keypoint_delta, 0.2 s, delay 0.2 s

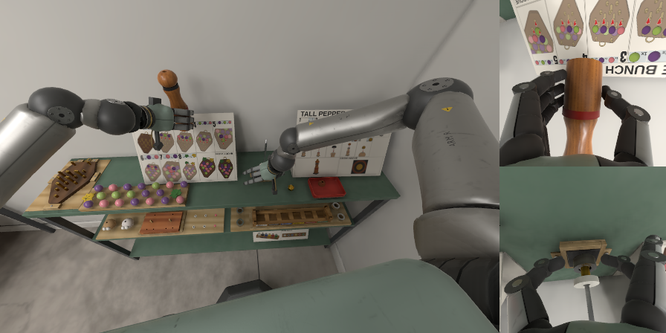R 71 598 455, -15 91 40, -98 -8 -17, 51, tips 0 -35 132, 23 94 137, 0 34 133, -23 92 137. L -242 332 514, 25 52 81, -96 0 29, 52, tips 0 36 145, 23 -32 147, 0 -34 146, -23 -30 147. Base. Camera 635, 0 76 65, 100 0 0

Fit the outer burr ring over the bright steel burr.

R529489503473506489493509455t500500499i500509493m500500500r500510492 L504500500513500496484500505t500472492i500515497m500517497r500512498 B500500500
